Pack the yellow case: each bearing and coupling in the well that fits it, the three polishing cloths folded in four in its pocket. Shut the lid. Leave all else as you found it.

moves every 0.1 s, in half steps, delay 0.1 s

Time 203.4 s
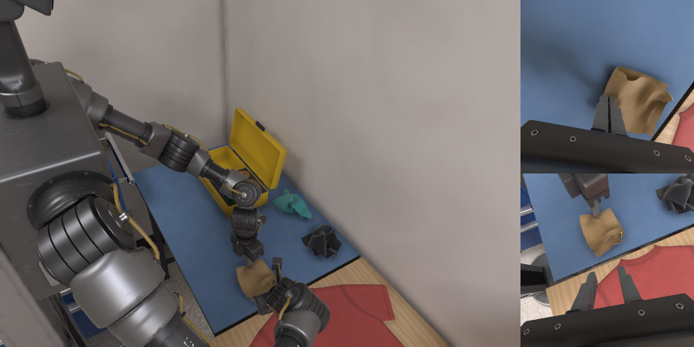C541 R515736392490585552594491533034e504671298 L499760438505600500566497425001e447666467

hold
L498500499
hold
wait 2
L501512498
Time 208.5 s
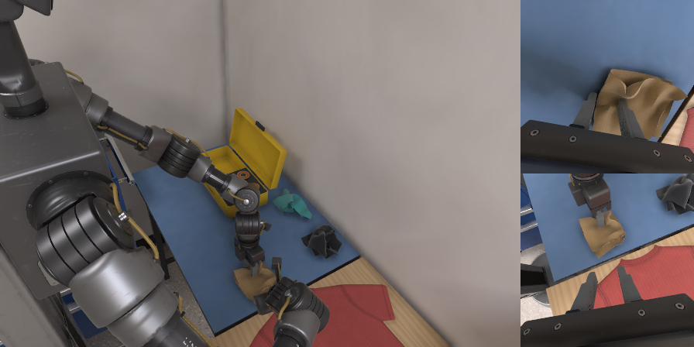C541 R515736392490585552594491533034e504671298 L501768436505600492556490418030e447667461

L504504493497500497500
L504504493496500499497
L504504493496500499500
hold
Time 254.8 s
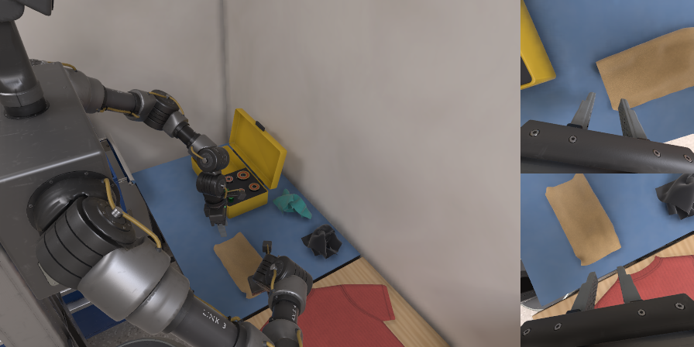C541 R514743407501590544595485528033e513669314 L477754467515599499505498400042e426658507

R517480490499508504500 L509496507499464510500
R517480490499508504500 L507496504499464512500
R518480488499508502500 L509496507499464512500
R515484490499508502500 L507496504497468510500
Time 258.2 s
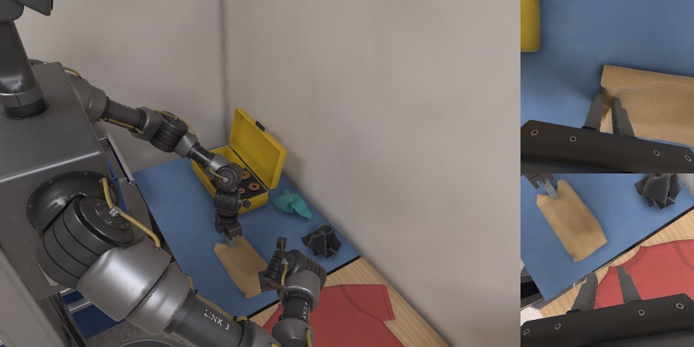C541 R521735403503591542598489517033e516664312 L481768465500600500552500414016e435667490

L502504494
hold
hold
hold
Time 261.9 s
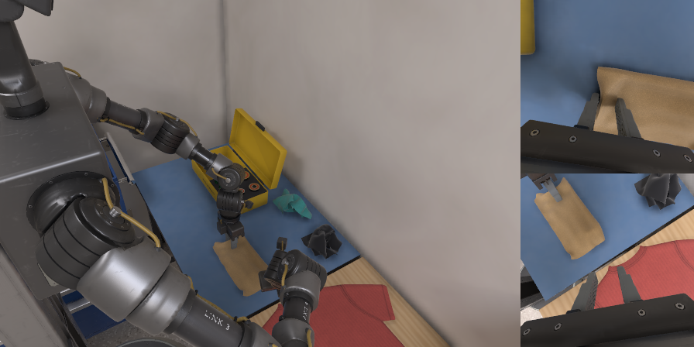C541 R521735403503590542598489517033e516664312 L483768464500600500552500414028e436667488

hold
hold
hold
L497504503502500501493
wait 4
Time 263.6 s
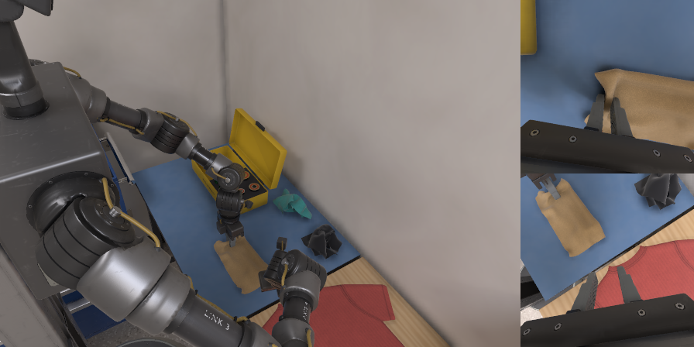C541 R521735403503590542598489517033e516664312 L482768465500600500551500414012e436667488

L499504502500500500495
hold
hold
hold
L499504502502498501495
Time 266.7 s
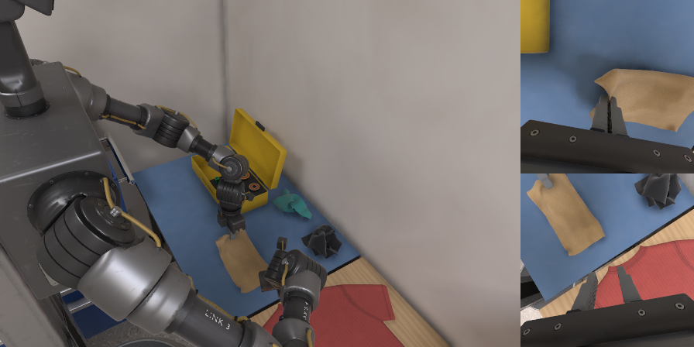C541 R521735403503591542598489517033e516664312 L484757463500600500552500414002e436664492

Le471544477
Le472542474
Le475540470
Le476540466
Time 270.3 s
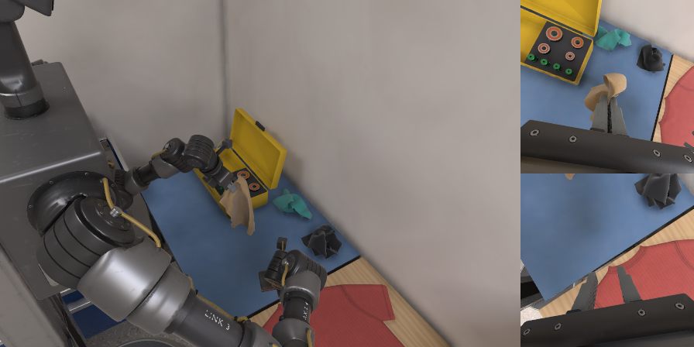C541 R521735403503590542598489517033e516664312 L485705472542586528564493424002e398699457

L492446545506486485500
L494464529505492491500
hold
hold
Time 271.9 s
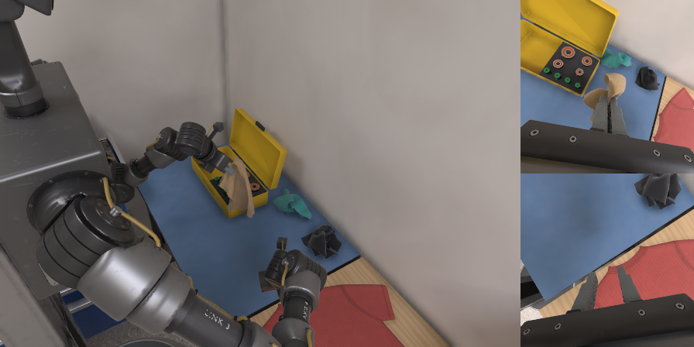C541 R521735403503591542598489517033e516664312 L484696479547581535569490429002e397697464

hold
hold
hold
hold
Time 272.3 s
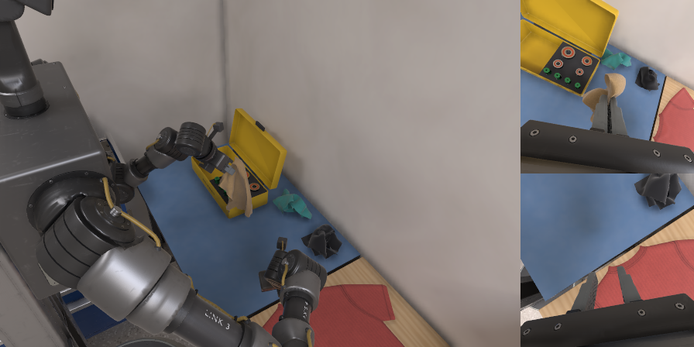C541 R521735403503591542598489517033e516664312 L484696479547581535569490429002e397697464

hold
hold
hold
hold
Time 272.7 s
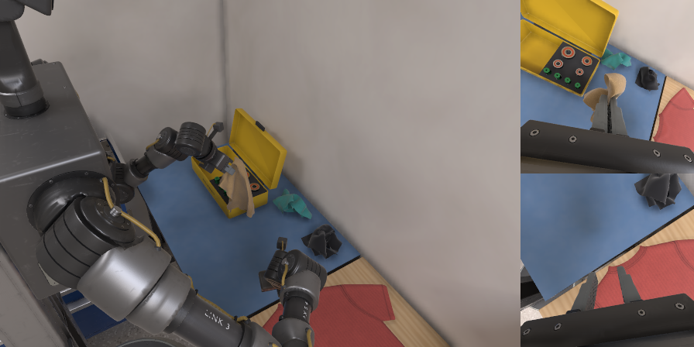C541 R521735403503591542598489517033e516664312 L484696479547581535569490429002e397697464

hold
hold
hold
hold
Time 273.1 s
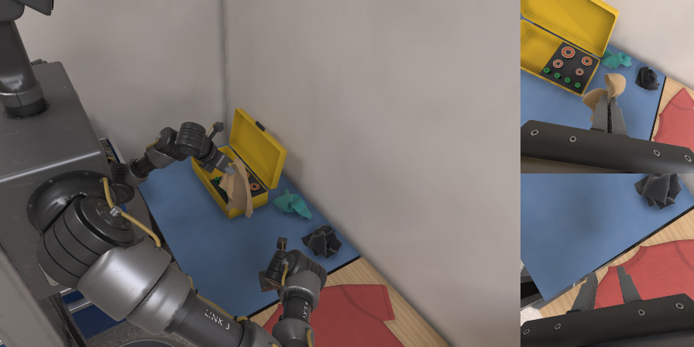C541 R521735403503591542598489517033e516664312 L484696479547581535569490429002e397697464

hold
hold
hold
hold
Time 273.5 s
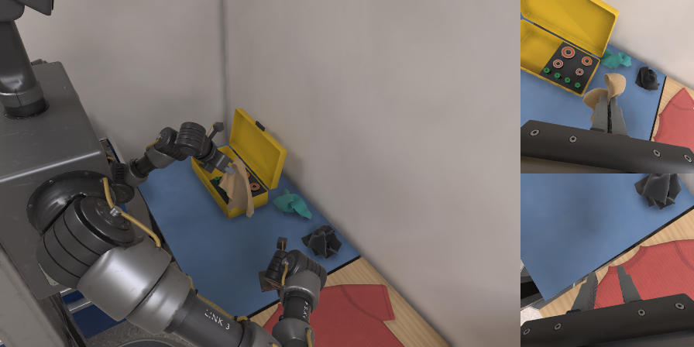C541 R521735403503591542598489517033e516664312 L484696479547581535569490428002e397697464

hold
hold
hold
hold
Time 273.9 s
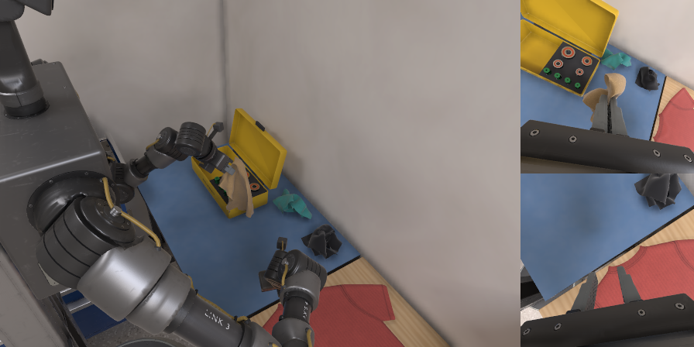C541 R521735403503591542598489517033e516664312 L484696479547581535569490429002e397697464

hold
hold
hold
hold
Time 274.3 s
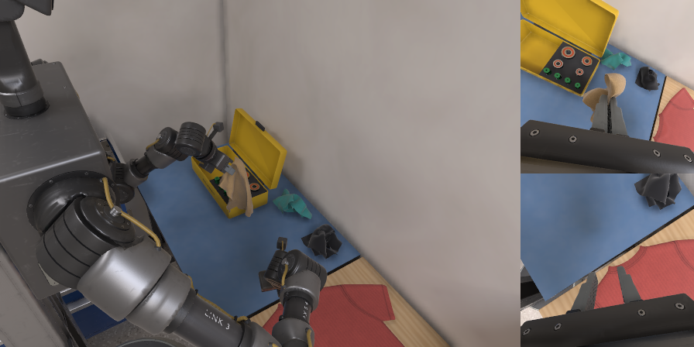C541 R521735403503591542598489517033e516664312 L484696479547581535569490429002e397697464

hold
hold
hold
hold
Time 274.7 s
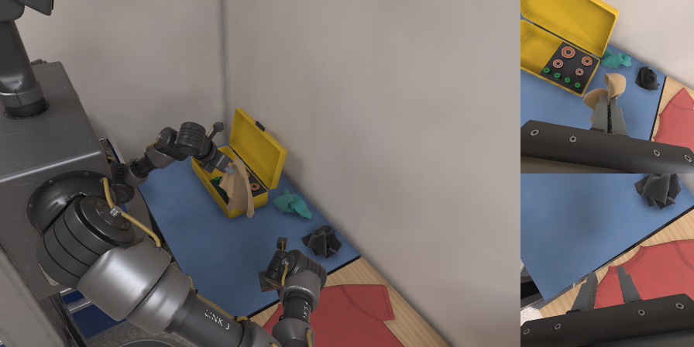C541 R521735403503591542598489517033e516664312 L484696479547581535569490428002e397697464

hold
hold
hold
hold
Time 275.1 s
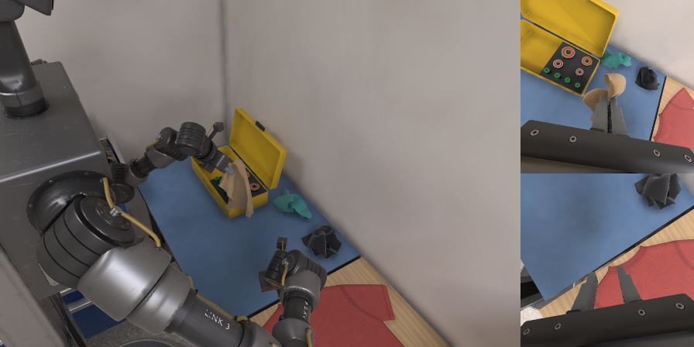C541 R521735403503591542598489517033e516664312 L484696479547581535569490429002e397697464

hold
hold
L492496521497492495500
L486492544492482492500
L480488565491476489500
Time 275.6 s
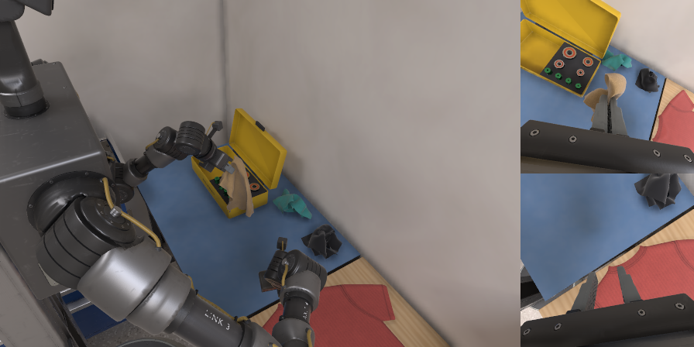C541 R521735403503590542598489517033e516664312 L482695483547581535573487433002e396698464

L478486571489474489500
L477486575489474489500
L477486575489472489500
L477486575491472489500
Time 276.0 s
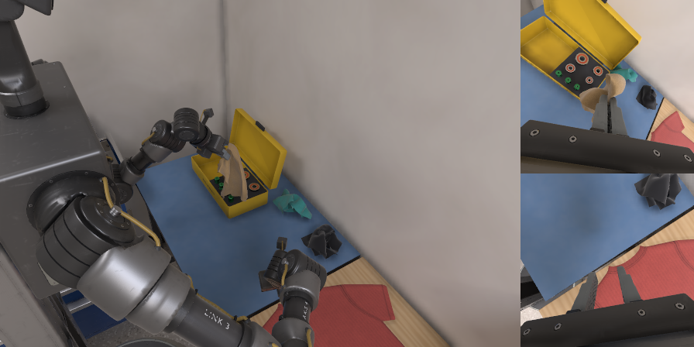C541 R521735403503591542598489517033e516664312 L478693498547580537582475449002e395698463

L477486575489472489500
L477488575489472489500
L476490572489472489500
L477496568488472490500
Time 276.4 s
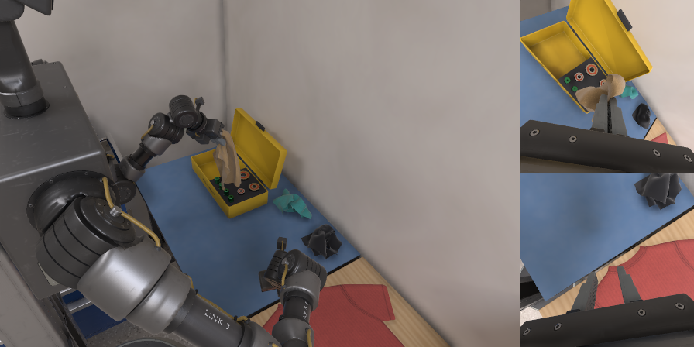C541 R521735403503591542598489517033e516664312 L474690511546579539587466465002e396698463

L478500564484472489500
L477502560484474491500
L477504560484474491500
L477502560484474491500
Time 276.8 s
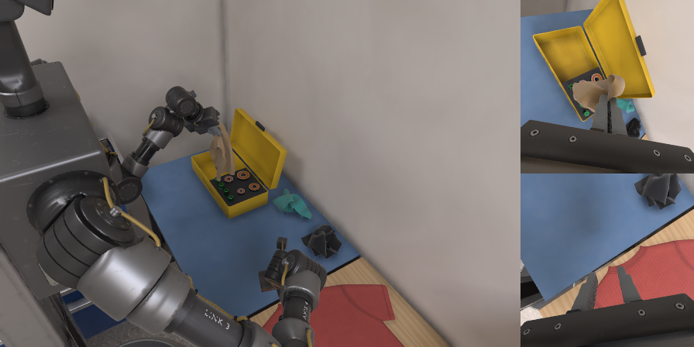C541 R521735403503591542598489517033e516664312 L469691524545581539589458486002e400697463

L477504560484472491500
L477504560484472491500
L475504560485474494500
L478506558484474491500
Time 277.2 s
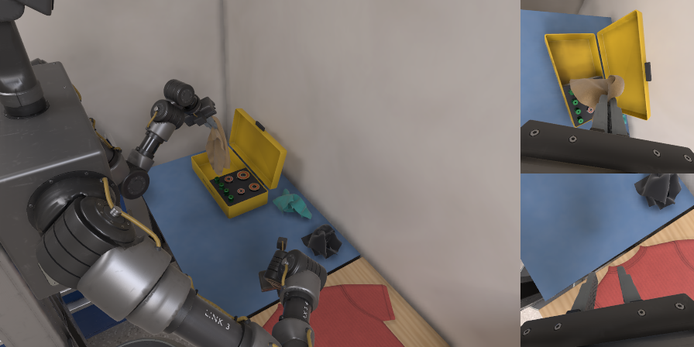C541 R521735403503591542598489517033e516664312 L464692536542582537587451508002e405695466

L478512556484474491500
L479522554485476494500
L477532554485476496500
L478538548487480496500
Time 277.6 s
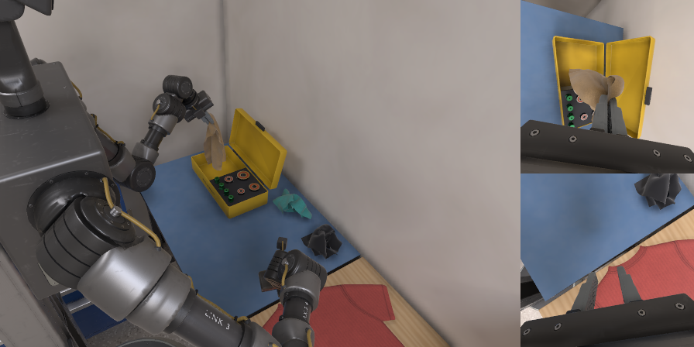C541 R521735403503591542598489517033e516664312 L460695548540585535581449528002e409692470

L481538538488482497500
L486532529492486500500
L490524522494490500500
L495514511
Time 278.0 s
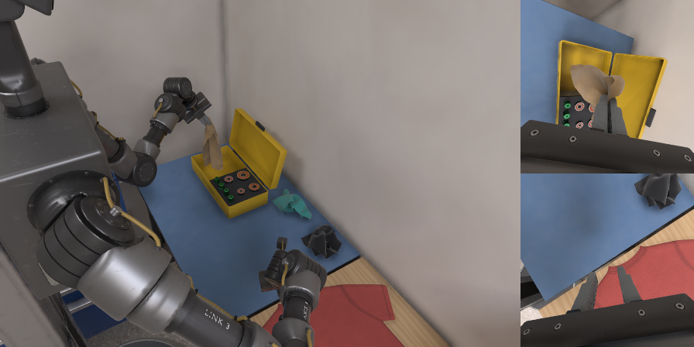C541 R521735403503591542598489517033e516664312 L456703556538587532576451542002e410691474

L498506501500498500500
hold
hold
hold
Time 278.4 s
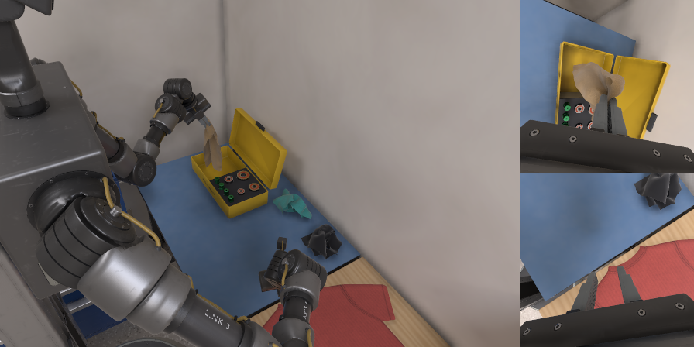C541 R521735403503591542598489517033e516664312 L456704556537587533576451543002e409691474

hold
hold
hold
hold
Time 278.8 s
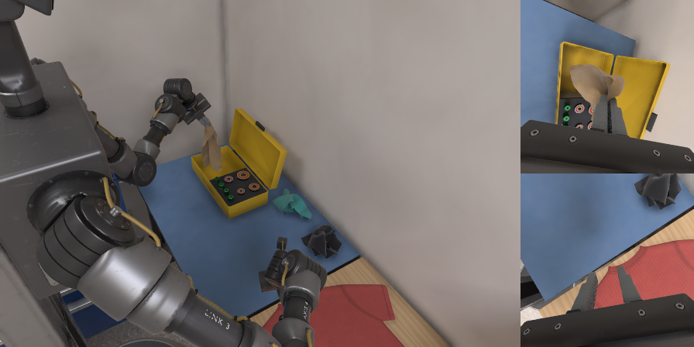C541 R521735403503591542598489517033e516664312 L456704556537587533576451543002e409691474

hold
hold
hold
hold
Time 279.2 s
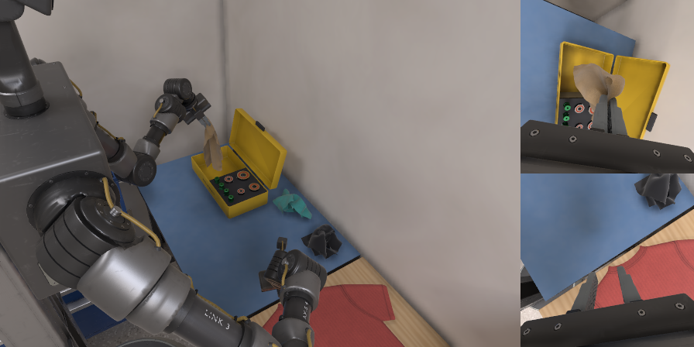C541 R521735403503591542598489517033e516664312 L456703556537587533576451543002e409691474

hold
hold
hold
hold
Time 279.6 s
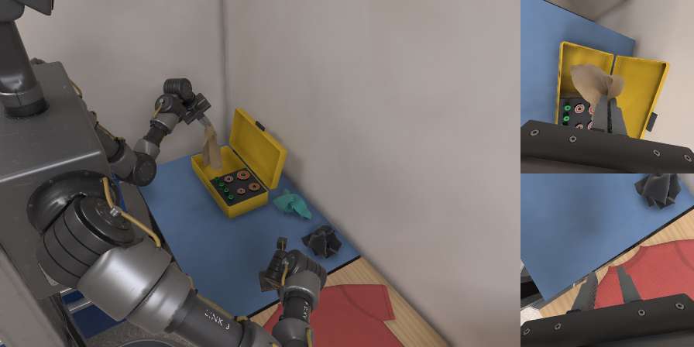C541 R521735403503591542598489517033e516664312 L456703556537587533576451543002e409691474

hold
hold
hold
hold
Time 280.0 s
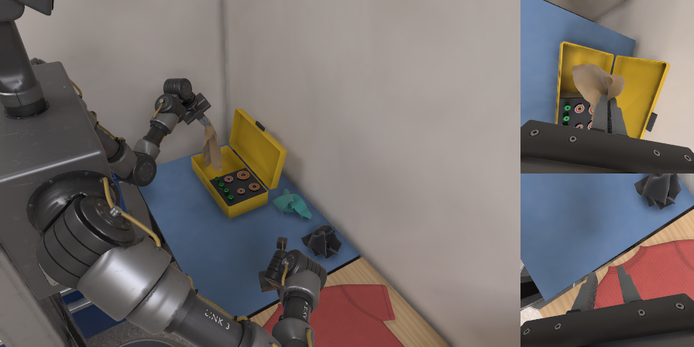C541 R521735403503591542598489517033e516664312 L456704556537587533576451543002e409691474

hold
hold
hold
Le509498496
hold
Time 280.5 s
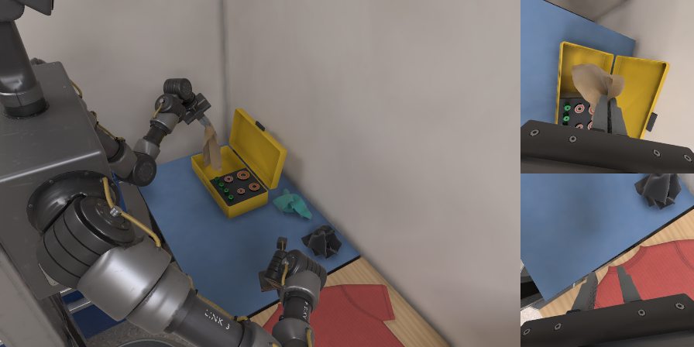C541 R521735403503591542598489517033e516664312 L456704556537587533576451543002e410691474

L505486491502504499500
L508464477508512500500
L515450461513520504500
L519448447517526505500
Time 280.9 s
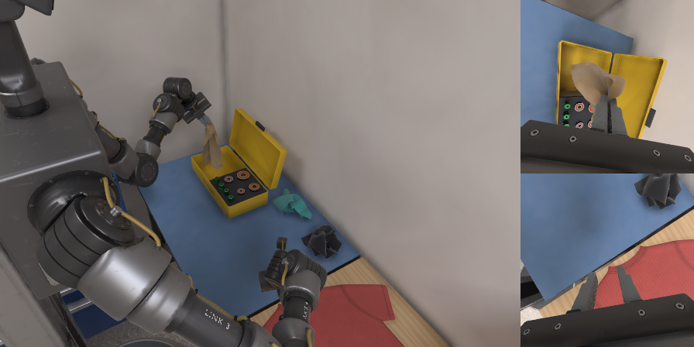C541 R521735403503591542598489517033e516664312 L457699554539586534578450537002e411691472

L521460439519530505500
L522474436519530507500
L520488435518530509500
L521494433516530509500
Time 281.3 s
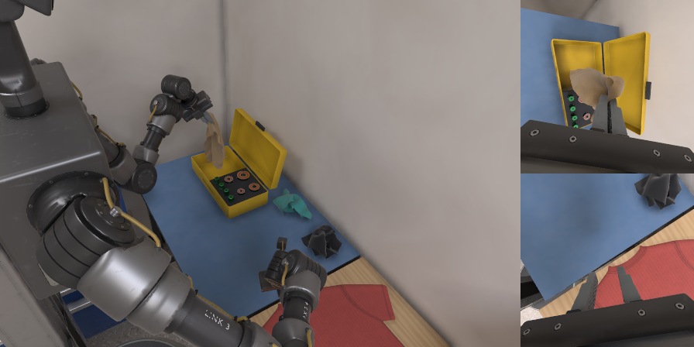C541 R521735403503591542598489517033e516664312 L461692543542583537585450516002e410693467

L521494431516530509500e489514456
L522494429518530509500
L522496429519530507500
L520496429517530507500
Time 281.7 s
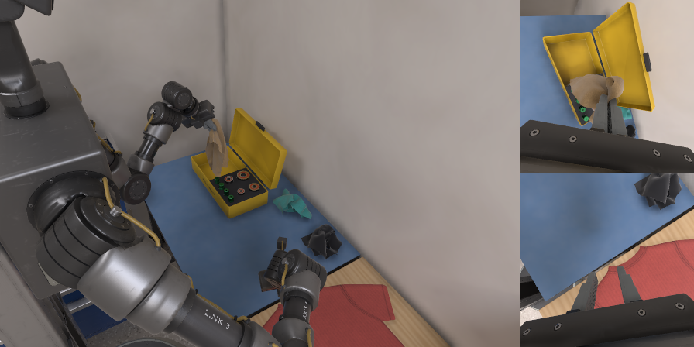C541 R521735403503591542598489517033e516664312 L466691527544581539589456489002e405696458

L519498431516530509500
L517502432516530511500
L516506436516532511500
L513508437514532510500
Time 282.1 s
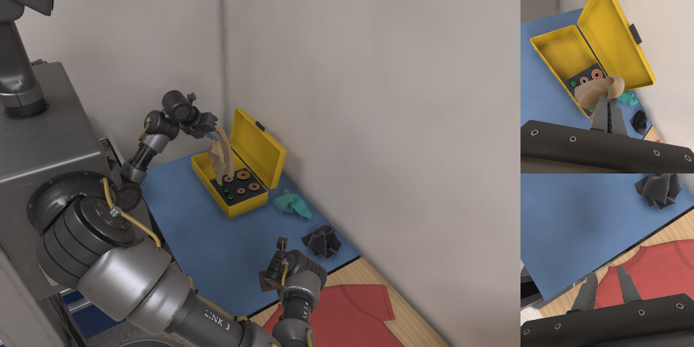C541 R521735403503591542598489517033e516664312 L469690515547579539588464468002e401698455

L511512437511532511500
L509512438511532511500
L509514438511532511500
L509514438513532512500
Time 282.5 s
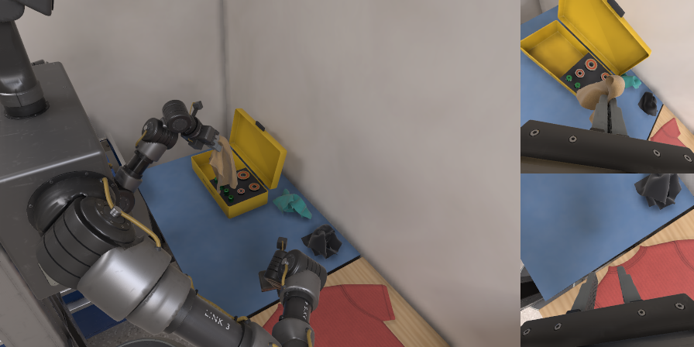C541 R521735403503591542598489517033e516664312 L472692502549580536580474446002e397699450

L508516440513530512500
L507520444511532511500
L504536447506530514500
L502556447502528517500e485502473
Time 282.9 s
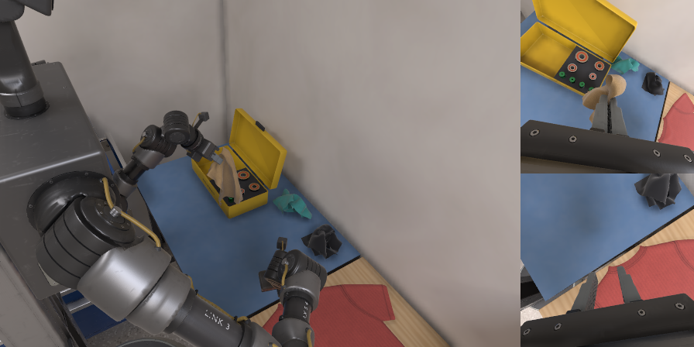C541 R521735403503591542598489517033e516664312 L473696490550581532568487428002e393700448

L499574450499524520500e484502477
L496584455494522523500e485502479
L500588456492518523500e488502492
L508586455490512520500
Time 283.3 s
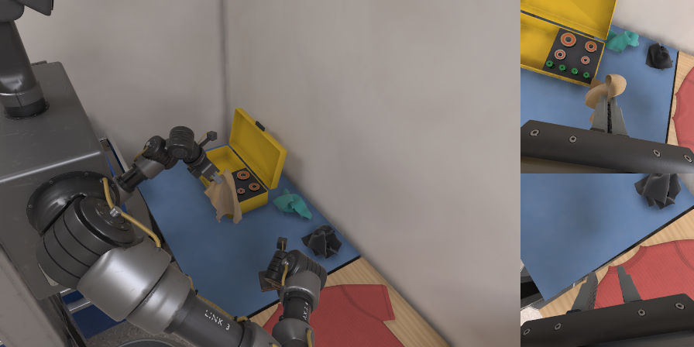C541 R521735403503591542598489517033e516664312 L473712478541588522554495416002e389701443

L516582450489506518500
L521578448487504517500
L526574445487502515500
L530572444490502512500
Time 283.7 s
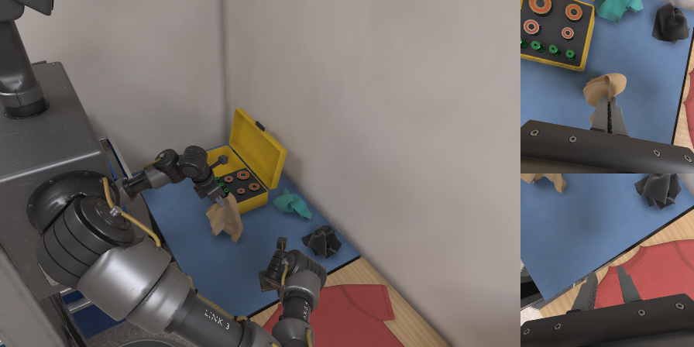C541 R521735403503591542598489517033e516664312 L476727469532594514551496414002e389701446

L532570443491502510500
L532568443491502510500
L535566441492500508500
L535564439492500508500
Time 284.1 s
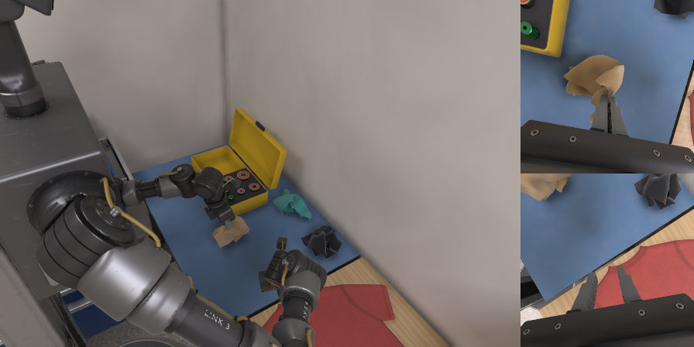C541 R521735403503591542598489517033e516664312 L484743457523597507551494414002e397699452

L535564441493500511500
L535560441494502513500
L531554446495502511500
L528548452495500509500
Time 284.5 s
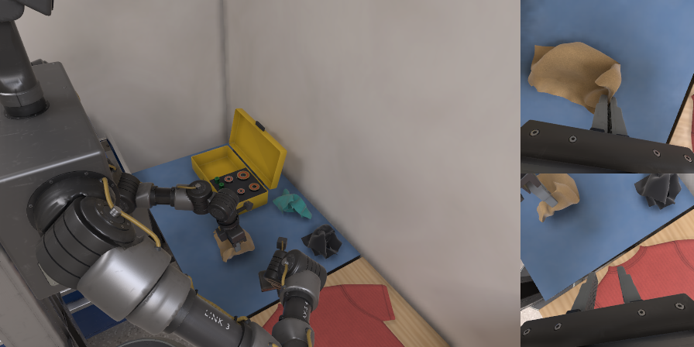C541 R521735403503591542598489517033e516664312 L490755446516599503551495414002e405697452

L523540461496500507500
L519530470498500508500e549480497
L511518482e534484503
hold
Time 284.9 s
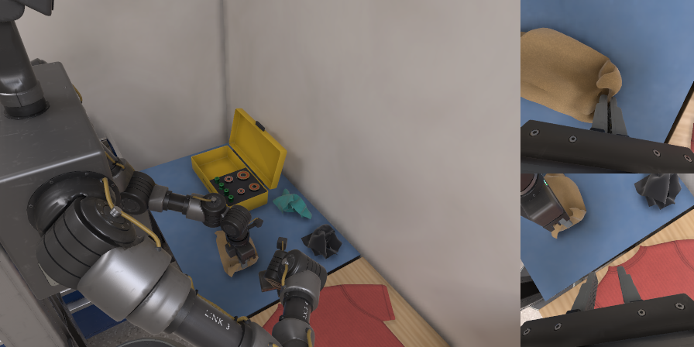C541 R521735403503591542598489517033e516664312 L495764437509600501552497415002e418692450

hold
hold
hold
L500500500500500500510
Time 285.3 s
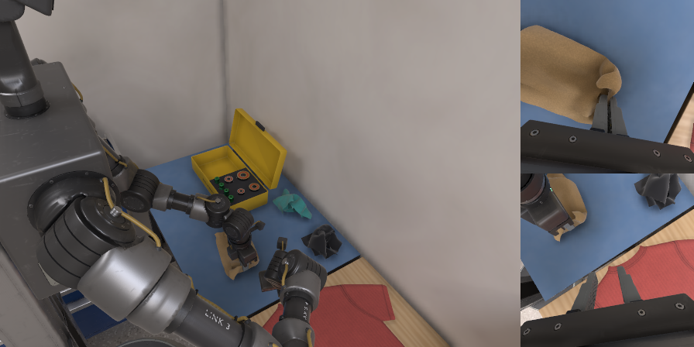C541 R521735403503591542598489517033e516664312 L496765437509600501552496415002e418692450

hold
hold
hold
L500500500500502500512
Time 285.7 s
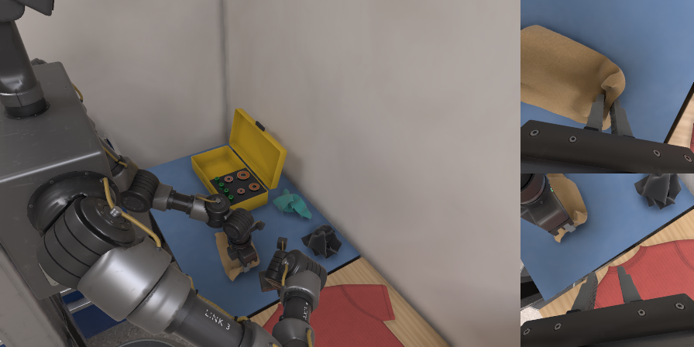C541 R521735403503591542598489517033e516664312 L496765437509600501552496415012e418692450

hold
hold
hold
L499494502500500500505
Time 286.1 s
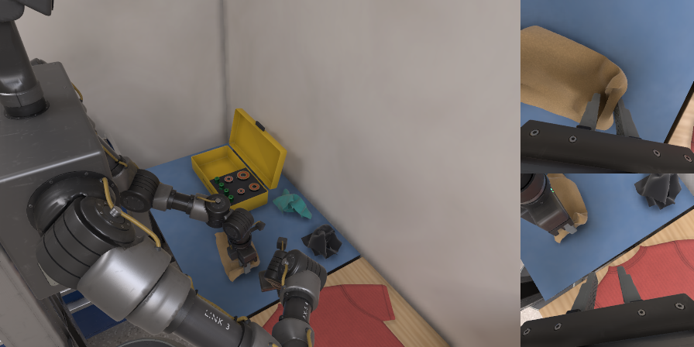C541 R521735403503591542598489517033e516664312 L496765437509600501551496414024e418692450

L497474503
L493452511500500500505
L483442522500502500500
L475444539502504499500
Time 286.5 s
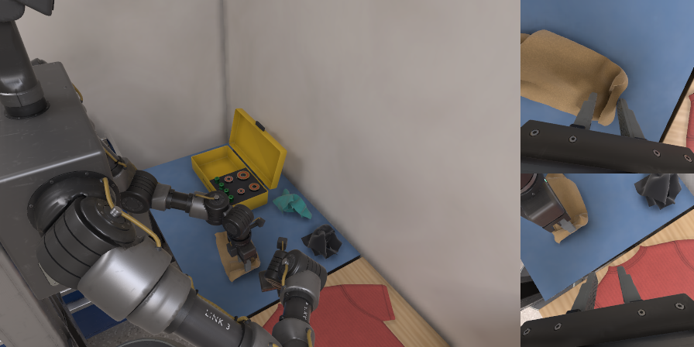C541 R521735403503591542598489517033e516664312 L495760437509600501551496414034e416693450

L464456556505506497500
L461470566507508498500
L458478569507510498500
L456480571507512498500
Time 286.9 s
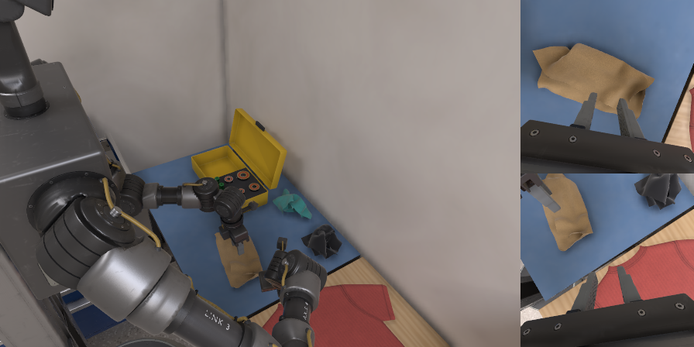C541 R521735403503590542598489517033e516664312 L488750449511599503547498412034e405697450

L456480569507510498500
L459480565507510498500
L463482558507508498500
L470486550507508498500e484504498
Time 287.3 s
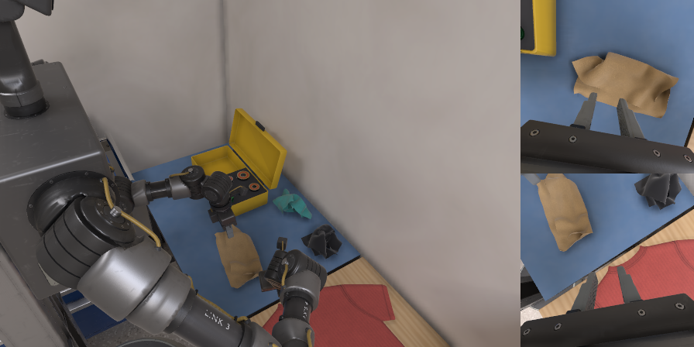C541 R521735403503591542598489517033e516664312 L480746461513599506541500409034e399699450

L476488541504506499500e491502495
L484490529502504499500e493502494
L490496514502502501500
L496498505
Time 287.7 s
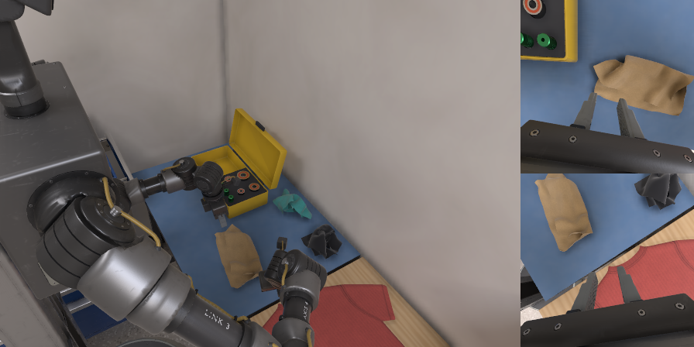C541 R521735403503591542598489517033e516664312 L475743470515598509536503407034e396700448

hold
hold
hold
hold
Le484504506
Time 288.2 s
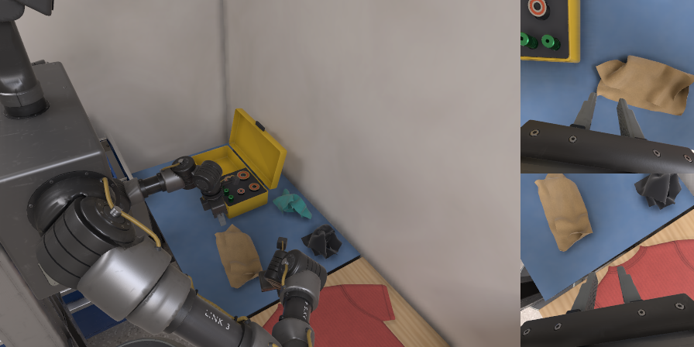C541 R521735403503591542598489517033e516664312 L474743471515598509536503407034e396700449

Le476504512
Le475504514
hold
Le484502514
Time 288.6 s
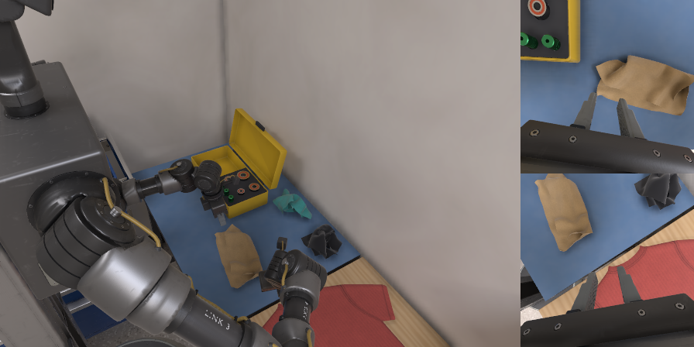C541 R521735403503590542598489517033e516664312 L474743471514599509536503407034e393700450

hold
Le488500520
hold
Le497498520
